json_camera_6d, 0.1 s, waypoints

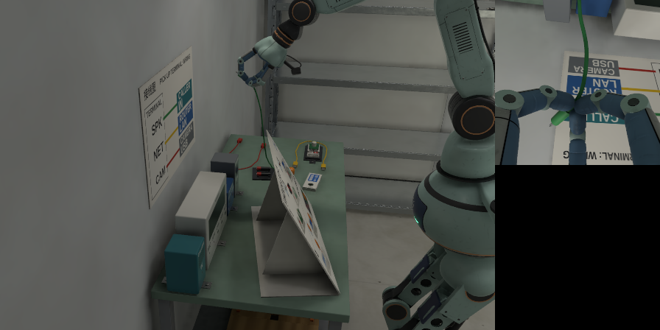R -2 -236 1380, -61 68 41, -45 13 -88, 2, tips 0 -12 133, 3 3 133, -9 5 132. Base. Camera 797, 1 -90 -44
{"arm": {"position": [-0.002, -0.236, 1.380], "rotation": [0.652, 0.723, -0.228, -0.455, 0.132, -0.881], "gripper": 0.002, "thumb": [0.000, -0.012, 0.133], "index": [0.003, 0.003, 0.133], "middle": [-0.009, 0.005, 0.132]}, "base": [0.000, 0.000, 0.000]}

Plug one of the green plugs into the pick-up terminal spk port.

{"arm": {"position": [0.002, -0.247, 1.368], "rotation": [0.685, 0.713, -0.148, -0.407, 0.207, -0.890], "gripper": 0.000, "thumb": [0.000, -0.009, 0.131], "index": [-0.001, -0.001, 0.129], "middle": [-0.006, 0.003, 0.130]}, "base": [0.000, 0.000, 0.000]}
